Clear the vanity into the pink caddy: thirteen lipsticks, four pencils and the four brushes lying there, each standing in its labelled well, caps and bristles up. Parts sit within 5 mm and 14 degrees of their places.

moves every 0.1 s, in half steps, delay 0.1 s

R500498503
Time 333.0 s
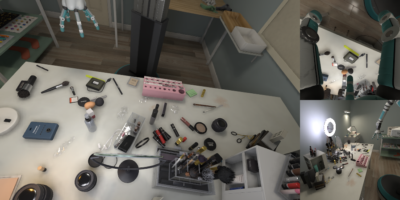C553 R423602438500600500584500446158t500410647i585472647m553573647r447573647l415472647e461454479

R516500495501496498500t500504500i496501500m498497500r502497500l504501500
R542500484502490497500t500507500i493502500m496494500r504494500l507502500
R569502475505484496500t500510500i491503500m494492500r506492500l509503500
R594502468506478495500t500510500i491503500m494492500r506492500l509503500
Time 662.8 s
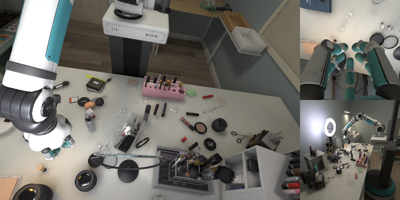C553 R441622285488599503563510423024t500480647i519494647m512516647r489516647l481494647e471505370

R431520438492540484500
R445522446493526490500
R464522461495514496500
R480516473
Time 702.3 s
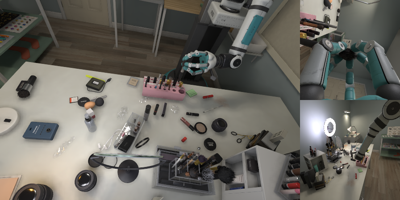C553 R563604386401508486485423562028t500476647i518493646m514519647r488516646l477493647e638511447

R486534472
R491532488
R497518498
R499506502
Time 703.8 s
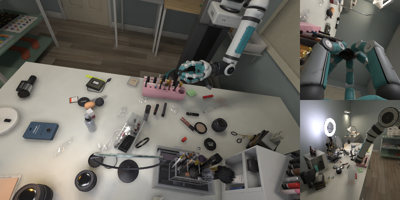C553 R561613380402507480483420558028t500476647i518493646m514519647r488516646l477493647e636520443

R499510502
R500510503
R500512503
R499512502
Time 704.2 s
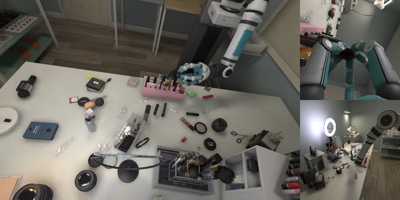C553 R561616380402507480483420558028t500476647i518493646m514519647r488516646l477493647e635524442

R499512502
R500514503
R500516503
R505518504
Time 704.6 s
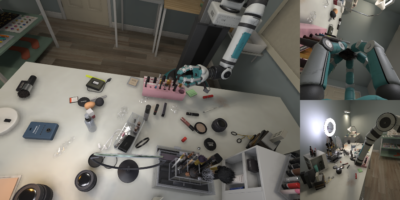C553 R561620380402507480483420558028t500476647i518493646m514519647r488516646l477493647e635526441

R508522503
R508524503
R502522501
R493512500
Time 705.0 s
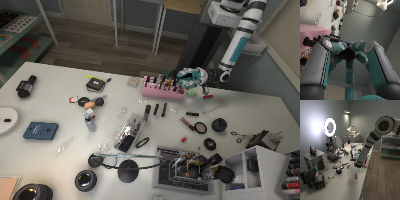C553 R562625380402506480483420558028t500476647i518493646m514519647r488516646l477493647e635530440

R486502499
R489498502
R496498502
hold
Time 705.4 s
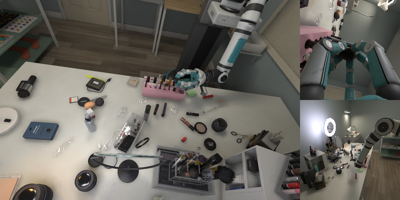C553 R560626380402507480482420558028t500476647i518493646m514519647r488516646l477493647e634532439

hold
Rt499510496i494503497m494492496r505494497l512500496
Rt500503499i498501499m498497499r502498499l504499499
Rt500499500i501500500m500501500r500501500l500499500
Rl500499500
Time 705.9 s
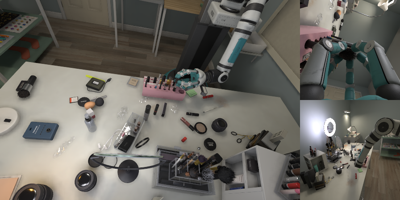C553 R560626380402507480482420558029t500476647i518493646m514519648r488516647l476494647e634532439

Rt500499499m500500499r500500499l500499499
Ri501500499m501501499r499501499l500499499
Rt500497500i503499500m502502500r498502500l498499500
Rt500494500i509497500m504505500r495507500l494497500
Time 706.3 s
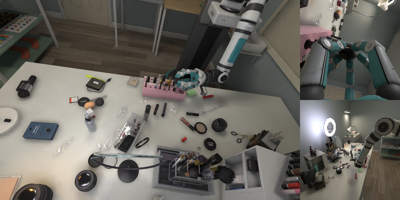C553 R560626380402507480483420558034t500473647i520493646m515521647r487518646l474493647e634532439

Rt500490499i511497500m505507499r494509500l491495499
Rt500494499i509498500m504505499l494497499
Rt500498500l498499500
Rt500501500m501501500
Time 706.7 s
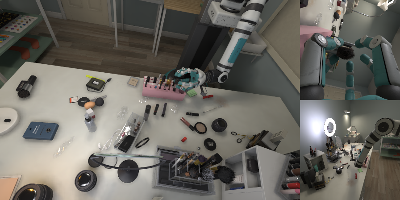C553 R560626380402507480483420558051t500465646i531490646m520527646r481526646l467489647e634532439

hold
Rt500501500
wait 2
R520496507
R540496510
R553496513
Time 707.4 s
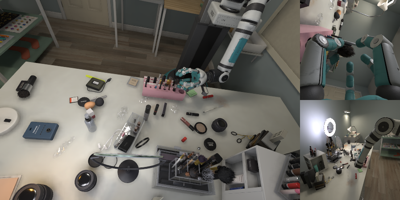C553 R563626380402507479482420558050t500467646i531490646m520527646r481527646l468490647e635532439

R555496517495502496500t500501500i499500500m499499500l502501499
R542498517476512482500t500502499i497501499m498497499r502498499l504501498
R526500515454524468500t500506498i493502498m495493497r505494498l509503497
R518502509438532459500t500500501i501500500m499500500r500501500l499500500
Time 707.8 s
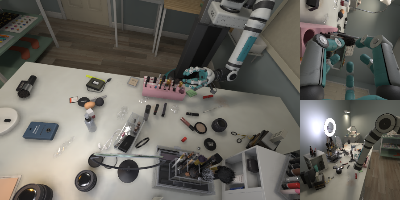C553 R573626383402513484479430569047t500468646i530490646m519525646r482526646l470490646e642528439

R516502502431538455500t500502500i498501500m498498500r501498500l502501500
R518500496428540456500t500498501i503499502m502503502r498502502l497499502
R522502491428542459500l498499501
R521504488429548461500i502499501l498499501
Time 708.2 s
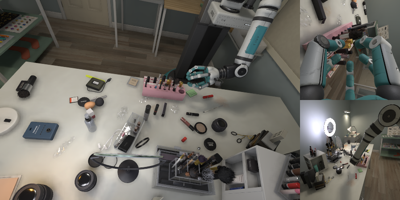C553 R578628384409541497489482598045t500469646i529491646m517524646r482525646l471491646e644519442

R518506489430552467500
R518508489432556471500
R517512490435560473500
R516514489438564476500
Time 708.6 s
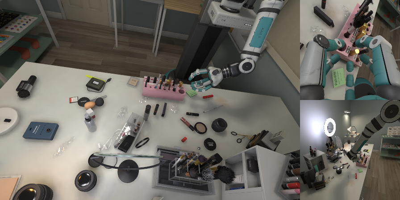C553 R583630381422562504531532589047t500468646i530490647m518526647r481526647l470490647e643514444

R514516488440568477500
R512518487442572481500
R511518488446574482500
R514520488449576484500
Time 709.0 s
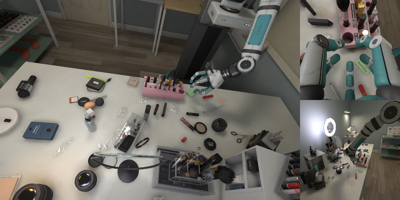C553 R587635378437577510574555539047t500468646i530490647m518526647r481526647l470490647e641515444

R512522487452578484500
R512524487455580484500
R512522487458582486500
R513522482462582487500
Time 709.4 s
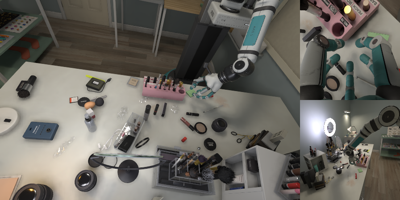C553 R590641375455588513583547469047t500468646i530490647m518526647r481526647l470490647e638519443

R514522481464584485500
R515520476466586485500
R516518475469586484500
R517516470472586481500
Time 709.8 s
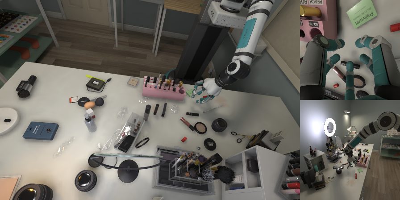C553 R595646369476596512540521411047t500468646i530490647m518526647r481526647l470490647e633526441

R518514466473586480500
R517512460477586480500
R518510459480580480500
R519510464486558485500
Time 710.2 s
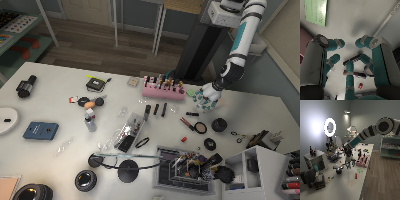C553 R599649361494600505485504401047t500468646i530490647m518526647r481526647l470490647e630532441

R517508470492532491500
R510504483495512496500
R502500497498502499500
hold
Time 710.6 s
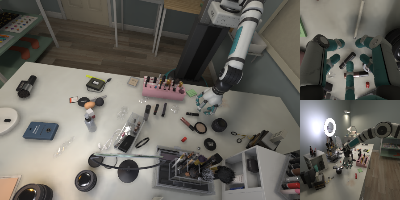C553 R602651355500600500464500407047t500468646i530490647m518526647r481526647l470490647e629538440

hold
R495498484500498500500
R490502467500496500500
R489520472
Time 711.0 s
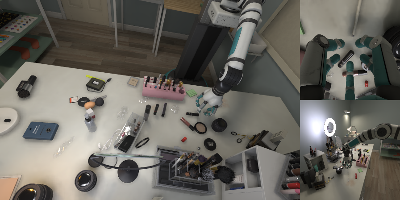C553 R601651352501600500465500407047t500468646i530490647m518526647r481526647l470490647e629540439

R492534481
R498542493499502502500
R500540500
R500524503
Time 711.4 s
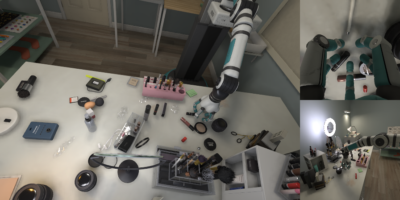C553 R600659349500600500465500406047t500468646i530490647m518526647r481526647l470490647e629556439

R500508503
hold
Rt500501500i499501500m499499500r501499500l501501500
Rt500505500i495502500m497496500r503496500l505502500
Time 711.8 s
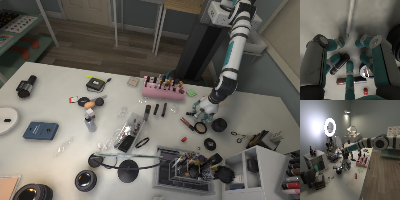C553 R600661348500600500465500407046t500468646i530490647m518525647r482525647l470490646e629560439

Rt500508500i492503500m495493500r505493500l508503500
Rt500510500i490504500m494491500r507491500l510503500
Rt500506500i494502500m497495500r504496500l506502500
Rt500500499i498501498m498498498r502497498l503502498
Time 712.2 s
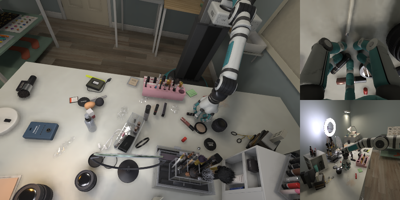C553 R600661348500600499465499407030t500478647i522493647m514518647r487519647l477492647e629560439

Rt500501497i496502495m497496495r503494495l506503495
Rt500503497i494502495m496494495r504492494l508504494
Rm497496497
hold
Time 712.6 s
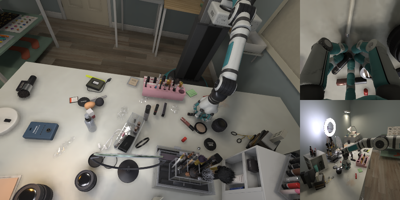C553 R600661349500600500465500406021t500480644i517495642m510513642r491517643l481491644e629560439

Ri499500500l504505498
hold
hold
hold
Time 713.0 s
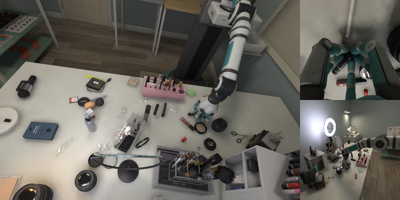C553 R600661349500600500465500406019t500481643i515495642m509512642r492517643l482491643e629560439

R500482503
R500464503
R497444510
R496434522
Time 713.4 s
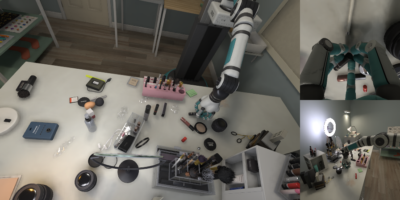C553 R600657349500600500465500406019t500481643i515495642m509512642r492517643l482491643e629555438

R494426538
R495428554
R489426572499506494500
R484426588498516486500
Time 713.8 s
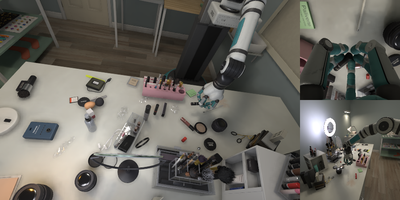C553 R599641358500600499464499407019t500481643i515495642m509512642r492517643l482491643e628531441

R469428594495530476500
R453432595489546464500
R433434582482558454500
R417434567476566449500
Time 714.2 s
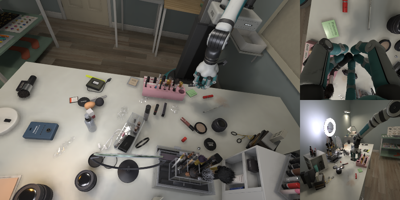C553 R589624379523596486436504424019t500481643i515495642m509512642r492517643l482491643e618504459

R405438553470568447500
R401446545464564445500
R402468541457558445500
R401492538450552447500
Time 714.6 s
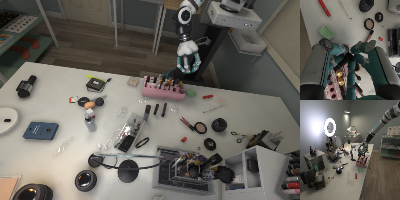C553 R568612388543572445411522459019t500481643i515495642m509512642r492517643l482491643e601503475

R401518538444544455500
R404542541442538464500
R416558542452532477500
R432566541465524486500
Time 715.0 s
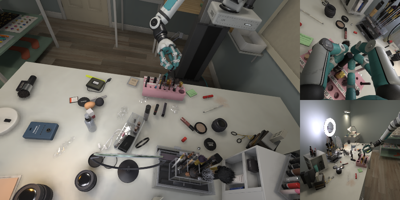C553 R549617395538535415410534474019t500481643i515495642m509512642r492517643l482491643e587517482

R458566533479514494500
R478566526
R490554517
R496544512
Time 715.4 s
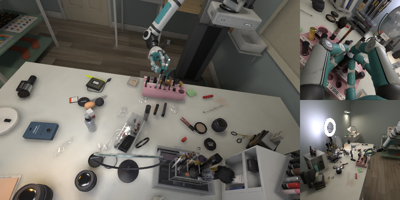C553 R539631401532523408409534477019t500481643i515495642m509512642r492517643l482491643e578536486

R500524507
R502506504
hold
hold
